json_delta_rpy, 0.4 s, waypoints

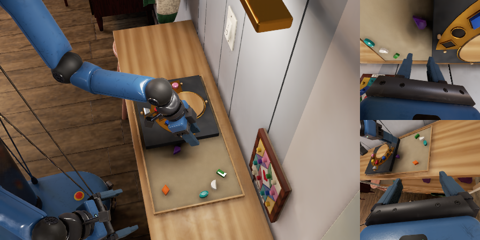R 497 -161 989, 49 65 -58, 64 -72 -28, 94. L 620 142 960, 45 7 -89, -16 99 0, 38. Base. Camera 752 -556 1981, -15 58 -80, 97 25 0

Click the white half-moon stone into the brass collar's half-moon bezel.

{"right": {"position": {"x": 0.1, "y": -0.1, "z": -0.1}}, "left": {"position": {"x": 87.6, "y": -101.7, "z": -13.5}, "rotation": {"roll": 0.3, "pitch": -0.6, "yaw": -5.3}}, "base": {"forward": 0.1, "left": -0.1, "turn_left": 0.0}}
